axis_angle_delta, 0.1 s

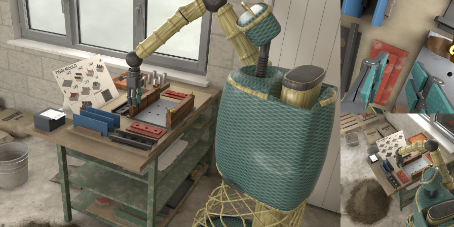R 673 101 905, -1 -1 -100, 29 -96 0, 40. Base. Camera -481 1338 1654, 54 -72 -43, -79 -61 5

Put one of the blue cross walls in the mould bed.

position: 4.2 3.1 0.0; rotation: 0.10 -0.41 -0.91 1.7
base: 0.0 0.0 0.0
